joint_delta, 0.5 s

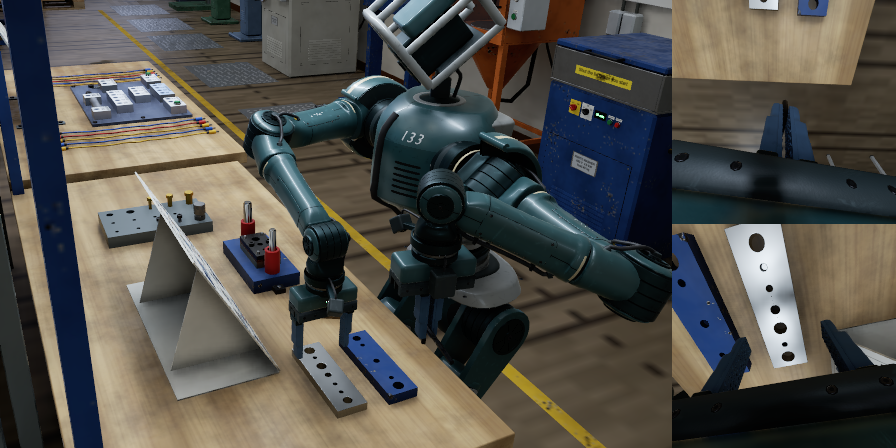R joints 95 -18 -108 77 -81 73 2, 345 170 74, 0 -1 -100, 100 2 0, 80. L joints 139 96 -116 127 -79 111 -65, 287 400 240, -1 -1 -100, -99 16 0, 5. Torso joints 378. Base. Camera 789 1099 809, -40 -81 -43, -90 43 4

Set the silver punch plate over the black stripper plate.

R470471479467484481502500 L500500500500500500500495
